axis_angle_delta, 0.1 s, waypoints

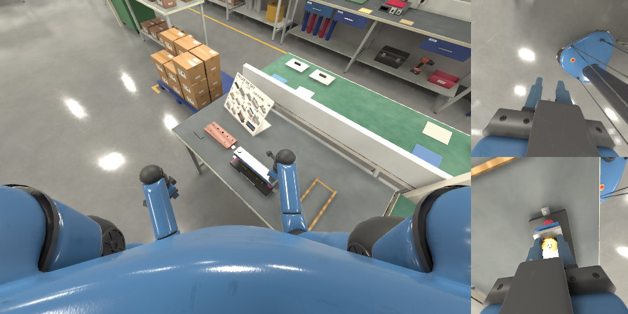R 419 -206 140, 0 0 -100, -63 78 0, 31. L 324 304 179, 0 0 -100, -60 -80 0, 30. Base. Head 0 60. Camera 97 0 928, 50 0 -87, 0 -100 0

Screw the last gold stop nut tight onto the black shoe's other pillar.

right position: 0.0 0.0 0.0; rotation: 0.00 0.00 -1.00 11.2; gripper: 0.1
left position: 0.0 -0.1 0.1; rotation: -0.23 -0.34 -0.91 0.7
base: 0.0 0.0 0.0
head: 0.5 0.0
